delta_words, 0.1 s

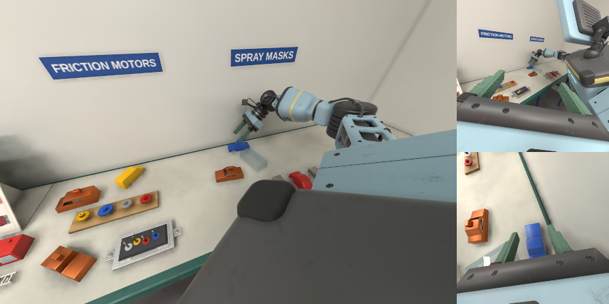R 45 398 617, -66 73 -16, -22 1 97, 58. L -376 97 -198, 45 7 89, 89 6 -46, 110. Base. Head -55 39. Camera 475, 0 63 78, 100 0 0

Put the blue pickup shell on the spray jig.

R left 5 down 31 near 4 tipaway 1 L right 0 B500500500
